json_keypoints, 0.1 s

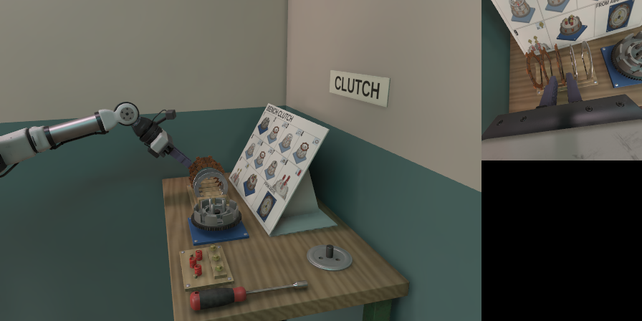R 790 267 125, 66 -26 -71, -36 -93 1, 18. Base. Camera 345 -682 464, 53 79 -31, 82 -57 -2
{"arm": {"points": [710.5, 298.3, 209.9, 796.6, 285.4, 125.2, 782.9, 249.6, 125.4]}, "base": [0.0, 0.0, 0.000]}

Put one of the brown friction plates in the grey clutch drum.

{"arm": {"points": [713.8, 300.2, 205.6, 800.1, 287.1, 121.1, 786.2, 251.4, 121.1]}, "base": [0.1, 0.2, 0.000]}
